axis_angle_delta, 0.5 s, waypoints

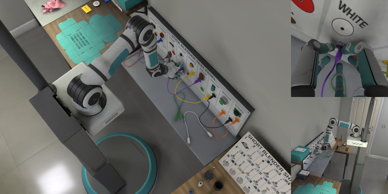R 653 12 144, 73 -12 -68, -36 -90 -23, 45, tips 0 -30 146, 20 -7 144, 17 24 146, -19 26 147, -30 -10 147. Base. Camera -69 -649 1692, 25 38 -89, 75 -66 -7

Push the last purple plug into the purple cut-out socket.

position: -1.2 0.1 1.2; rotation: 0.53 -0.57 -0.62 0.1; gripper: 4.4; thumb: 0.0 0.0 0.0; index: 2.2 -0.7 0.6; middle: 0.0 0.1 0.0; ring: 0.1 -0.2 0.0; little: 0.1 0.1 0.0
